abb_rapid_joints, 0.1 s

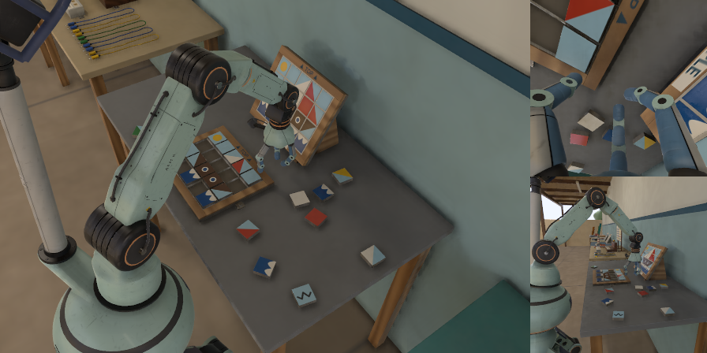R joints 3 31 95 1 46 15, 514 -26 67, 0 0 -100, 95 -32 0, 50, tips 0 -64 147, 15 9 147, -15 9 147. Torso joints 270. Base. Camera -298 -577 1074, 54 40 -74, 60 -80 1
MoveAbsJ [2.8,31.2,94.6,0.7,46.2,15.4], vmax, fine, tool0;
g_MoveTo 49.8;
Set_thumb [0.0,-63.8,146.5];
Set_index [15.3,8.9,146.6];
Set_middle [-14.8,8.7,146.8];
Set_torso [270.0];
Set_base [0.0,0.0,0.0];

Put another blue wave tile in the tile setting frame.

MoveAbsJ [8.8,33.2,90.8,1.4,47.9,8.5], vmax, fine, tool0;
g_MoveTo 49.4;
Set_thumb [0.0,-64.3,146.8];
Set_index [15.2,9.1,147.2];
Set_middle [-15.4,8.9,146.9];
Set_base [-0.1,0.2,0.0];
